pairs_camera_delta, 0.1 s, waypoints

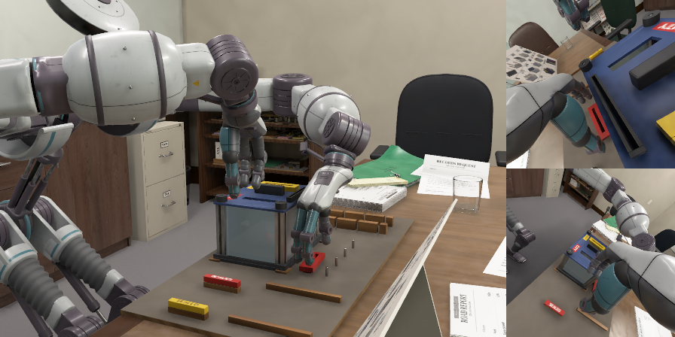R -20 28 1092, 0 98 21, 34 -19 92, 62, tips 22 17 153, 33 99 154, 9 99 155. L 131 163 1205, 1 98 21, 48 -19 86, 102, tips 21 3 153, 34 -119 155, 9 -119 154. Base. Camera 1223, -1 -98 -21

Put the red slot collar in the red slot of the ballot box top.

R: position x=-6 y=+3 z=-17 rotation rx=+0.0 ry=+5.6 rz=+1.0 grip=-1 thumb thumb_x=+0 thumb_y=+0 thumb_z=+1 index index_x=+0 index_y=+0 index_z=+0 middle middle_x=+0 middle_y=-1 middle_z=+0 | L: position x=+0 y=+2 z=+1 rotation rx=-0.1 ry=-0.7 rz=-0.6 grip=-1 thumb thumb_x=+0 thumb_y=-1 thumb_z=+0 index index_x=+0 index_y=+0 index_z=+0 middle middle_x=+0 middle_y=+0 middle_z=+0 | base forward=+0 left=+0 turn_left=+0.0
